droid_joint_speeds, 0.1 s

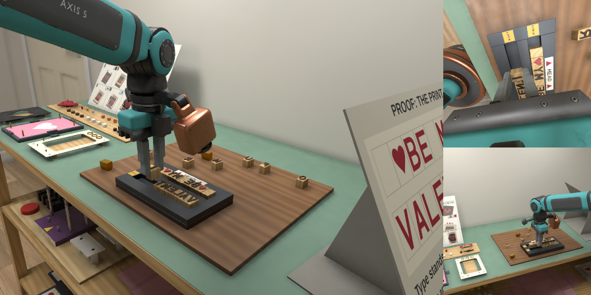R joints 0 5 104 0 71 108, 691 -5 70, 0 0 -100, 95 -32 0, 23. Camera 192 -351 351, 86 34 -37, 38 -92 3

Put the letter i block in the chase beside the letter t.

[0.00, 0.00, 0.00, 0.00, 0.00, 0.00, 1.00]
